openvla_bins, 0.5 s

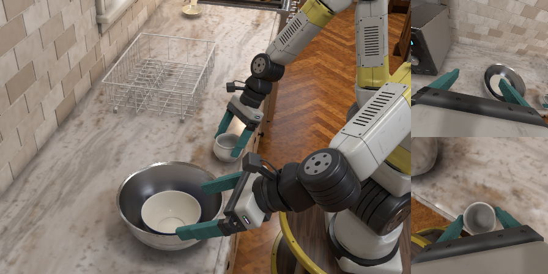R 66 23 1412, -42 84 34, -48 -53 70, 85. L -15 133 856, -77 26 58, 36 -57 74, 110. Camera 901, 3 -81 -59

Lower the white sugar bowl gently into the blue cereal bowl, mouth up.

128 120 121 128 128 128 175 128 128 128 128 128 128 255
